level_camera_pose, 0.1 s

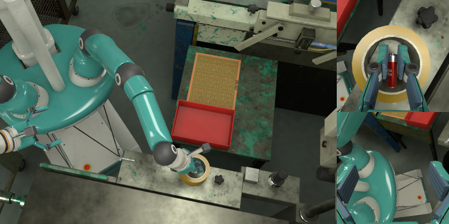R -328 974 419, 63 54 56, 38 42 -82, 96. L 130 1188 351, 51 86 8, 28 -8 -96, 13. Camera 2180, 2 90 43, 100 -2 0
R418743355563554556538542418096 L533797338551586508528492404013

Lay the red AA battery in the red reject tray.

L533786340553585505527489404000
